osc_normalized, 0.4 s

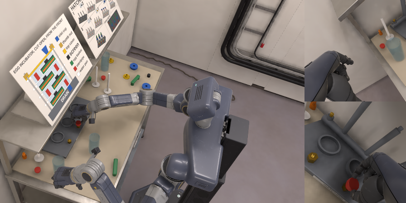R 635 -45 922, 6 -1 -100, 99 15 6, 11, tips 5 29 123, 18 63 124, 7 45 63, -10 43 56, -22 42 51. L 485 379 1122, 0 0 -100, -100 0 0, 72, tips 15 12 123, 15 -106 124, 7 -44 75, -10 -40 66, -21 -39 60. Base. Camera 184 898 2344, 6 -66 -75, -94 -28 17

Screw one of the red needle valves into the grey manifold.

[0.000, 0.000, 0.000, 0.001, 0.000, -0.006, 0.77, -0.118, -0.232, 0.100, -0.016, 0.196, 0.093, 0.000, 0.000, 0.000, 0.000, 0.000, 0.000, 0.000, 0.000, 0.000, 0.000, 0.000, 0.000, 0.000, 0.000, 0.000, -0.50, 0.000, 0.000, 0.000, 0.000, 0.000, 0.000, 0.000, 0.000, 0.000, 0.000, 0.000, 0.000, 0.000, 0.000, 0.000, 0.000, 0.000, 0.000]
